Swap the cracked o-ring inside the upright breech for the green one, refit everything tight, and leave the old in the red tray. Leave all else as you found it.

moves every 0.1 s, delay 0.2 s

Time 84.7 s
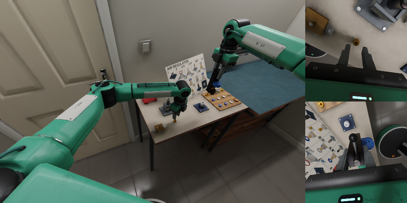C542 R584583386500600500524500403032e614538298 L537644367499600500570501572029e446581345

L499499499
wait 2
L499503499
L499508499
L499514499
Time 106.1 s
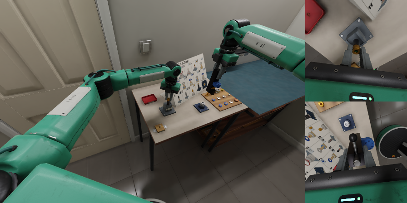C542 R584583386500600500524500403032e614538298 L526629392500600500588500452019e444570347

L500499499500545500500
L500499499500545500500
L500499499500539500500
L500499499500536500500e504497500
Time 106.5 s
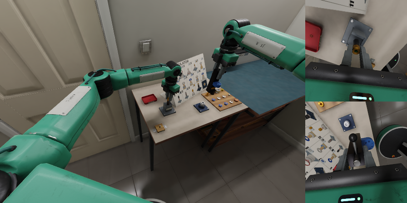C542 R584583386500600500524500403032e614538298 L526629392500600500554500416019e444569347

L500499499500535500500
L500499499500535500500
L500499499499535500500
L500499498499535500500
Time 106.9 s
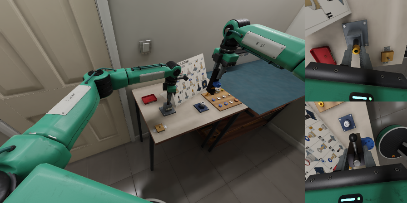C542 R584583386500600500524500403032e614538298 L526629392500600500500500400019e444568347

L500499498500536500500
L500499498500536500500e504498500
L500499498500535500500
L500499498500535500500
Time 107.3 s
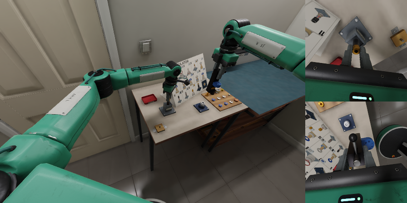C542 R584583386500600500524500403032e614538298 L526629392500600500448500414019e444568347

L500499498499535500500
L500499498499535500500
L500499498500535500500e504498500
L500499498500535500500
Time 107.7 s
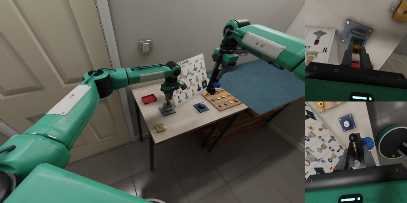C542 R584583386500600500524500403032e614538298 L526629392500600500409500459019e444568347

L500499498500535500500
L500499498500535500500
L500499498499535500500
L500499498499535500500e503499499
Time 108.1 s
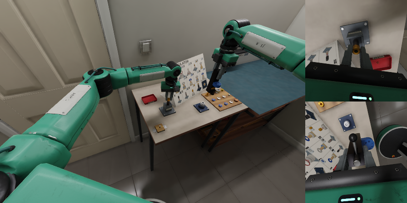C542 R584583386500600500524500403032e614538298 L526629392500600500401500511019e444567347

L500499498500533500500
L499499498500500500500
hold
hold
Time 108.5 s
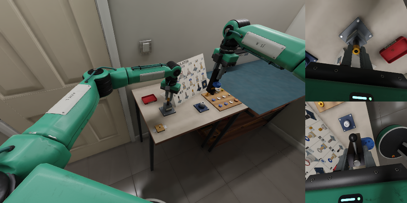C542 R584583386500600500524500403032e614538298 L526629392500600500416500554019e444567347

L500499499
hold
hold
L500499499500504500500
L500499499500510500500
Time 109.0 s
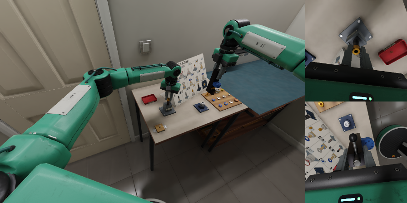C542 R584583386500600500524500403032e614538298 L526629392500600500410500543019e444567347

L500499499500518500500
L500499499500526500500
L500499498500526500500
L499499498500521500500e503497500
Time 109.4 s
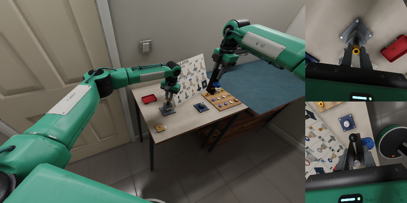C542 R584583386500600500524500403032e614538298 L526629392499600500420500560019e444568347

L499499498500513499500
hold
hold
L500498499500500500510
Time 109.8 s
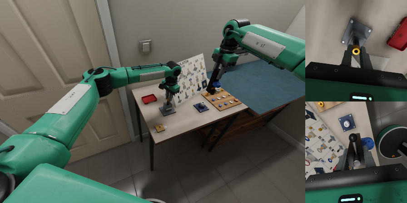C542 R584583386500600500524500403032e614538298 L526629392500600500439500579019e444566347

L500498499500500500508
hold
L499499499500494500500
L499499499500484500500
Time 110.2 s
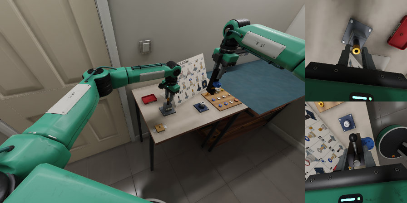C542 R584583386500600500524500403032e614538298 L526629392500600500439500579027e444566347

L499499499501472500500
L499499498501462500500
L499499498500456500500
L499499499500455500500e505500500
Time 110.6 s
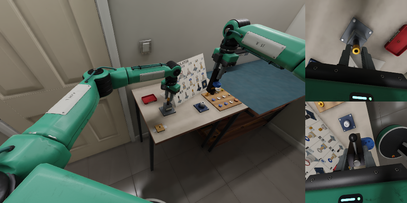C542 R584583386500600500524500403032e614538298 L526629392500600500422500563027e444567347

L499499499501461500500
L499498499501470500500
L500499498500481500500
hold
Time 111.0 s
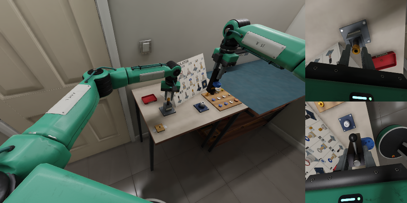C542 R584583386500600500524500403032e614538298 L526629392500600500400500498027e443567347

L499499499
L499499499500500500486
hold
hold
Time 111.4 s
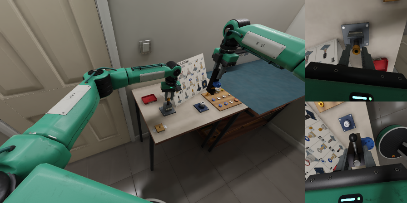C542 R584583386500600500524500403032e614538298 L526629392500600500401500487027e444567347

hold
hold
L499499498500506500500
L499499498500515500500
L499499499500522500500
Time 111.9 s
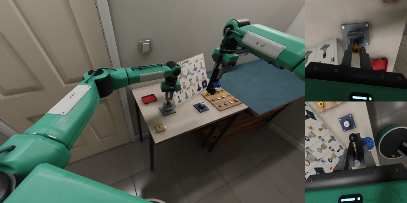C542 R584583386500600500524500403032e614538298 L526629392500600500400500490019e444567347

L499499499500527500500
L500499499500529500500e505498500
L500499499500529500500
L500499499500522500500
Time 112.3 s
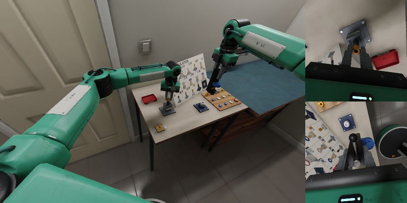C542 R584583386500600500524500403032e614538298 L526629392500600500404500528019e444567347

hold
L499499498500502500500
hold
L499499498500500500490
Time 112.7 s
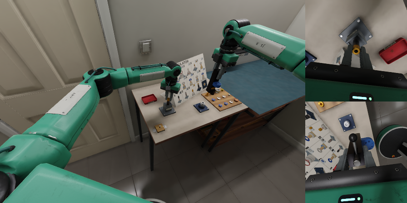C542 R584583386500600500524500403032e614538298 L526629392500600500411500546019e444567347

L499499498500504500500
L499499498500510500500
L500499499500519500500
L500499499500527500500
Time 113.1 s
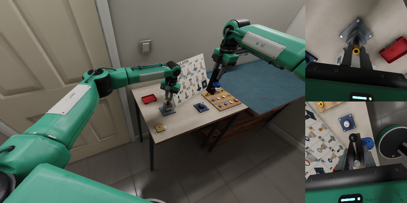C542 R584583386500600500524500403032e614538298 L526629392500600500415500552018e444567347

L500499499500526500500
L499499498500520500500
L499498498500513500500
hold
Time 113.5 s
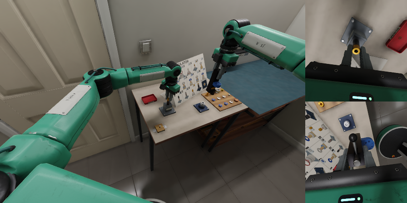C542 R584583386500600500524500403032e614538298 L526629392500600500438500578019e444567347

hold
hold
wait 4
L499498498500500500510
L499498498500500500509
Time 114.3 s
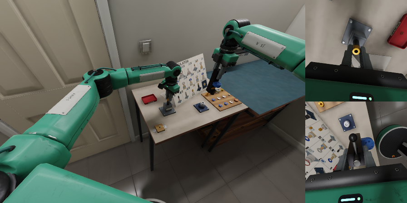C542 R584583386500600500524500403032e614538298 L526629392500600500442500581018e444568347

hold
hold
L499499499500498500500e504497500
L499499499500490500500
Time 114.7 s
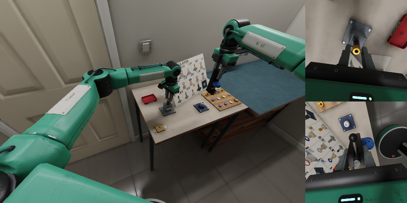C542 R584583386500600500524500403032e614538298 L526629391500600500442500581027e443567347

L500498499500479500500
L500498499500467500500
L499499499501458500500
L499499498501455500500e503500500
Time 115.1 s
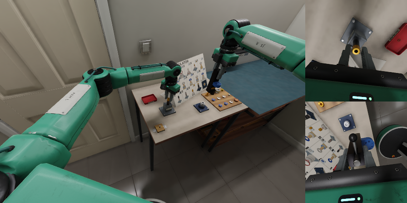C542 R584583386500600500524500403032e614538298 L526628392500600500425500566027e444567347

L499499498501457500500
L499498499500465500500
L499499499500475500500
L500499499500487500500
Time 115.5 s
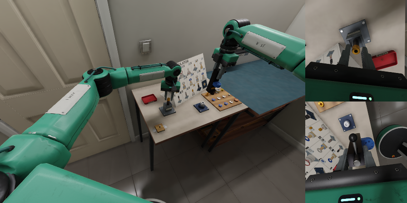C542 R584583386500600500524500403032e614538298 L526628392500600500400500502027e444567347

hold
hold
L499499498500500500473
hold
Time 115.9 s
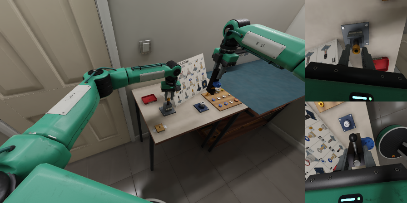C542 R584583386500600500524500403032e614538298 L526628392500600500400500490027e444567347

L499499499
hold
L499499499501503500500
L499499499501511500500
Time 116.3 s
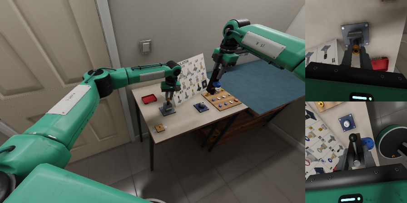C542 R584583386500600500524500403032e614538298 L526628392500600499400500490018e444567347

L499499499500519500500
L499499499499525500500
L499499498500528500500e504500500
L499499498500529500500
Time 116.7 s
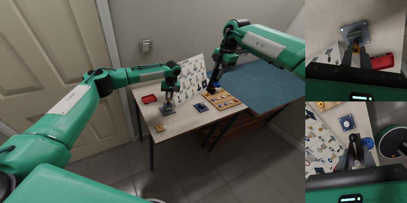C542 R584583386500600500524500403032e614538298 L526628392500600500401500510019e443567347

L499499499500527500500
L499499499500516500500
hold
hold
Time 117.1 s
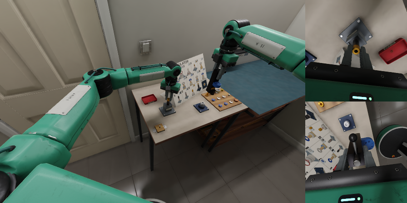C542 R584583386500600500524500403032e614538298 L526629392500600500412500548019e444568347

hold
hold
L499500499
hold
hold
L499500499500500500510
L499500499500500500509
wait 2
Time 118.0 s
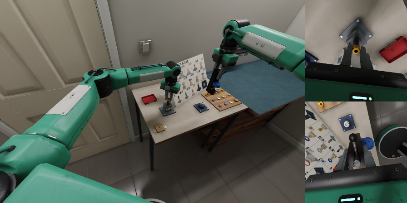C542 R584583386500600500524500403032e614538298 L526629392500600500413500549029e443568347

L499498498500498500500
L499498498500490500500
L499499499500479500500e504498500
L500499499501467500500
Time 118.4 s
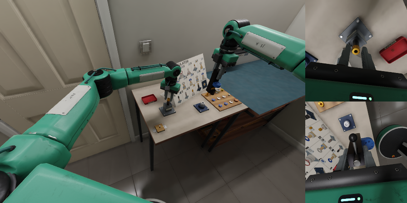C542 R584583386500600500524500403032e614538298 L526629392500600500411500546027e443568347

L500498499501458500500
L500499498500455500500
L499499499500456500500
L499499499501465501500e506499500
